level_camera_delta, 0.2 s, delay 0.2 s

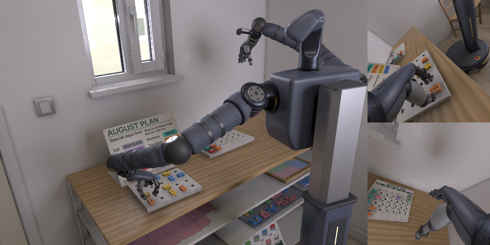R 334 229 1572, 0 100 0, -29 0 96, 96, tips 15 -12 123, 21 106 124, 4 106 125, -13 107 122, -28 104 102. L -187 682 1003, 6 100 3, -85 7 -52, 30, tips 15 -24 124, 24 -69 126, 7 -69 125, -10 -40 66, -21 -38 60. Base. Camera 745, -2 34 94, 100 6 0

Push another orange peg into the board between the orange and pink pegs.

R500500500 L501515499500499500501t499500500i500500500m500500500r500500500l500500499 B500500500
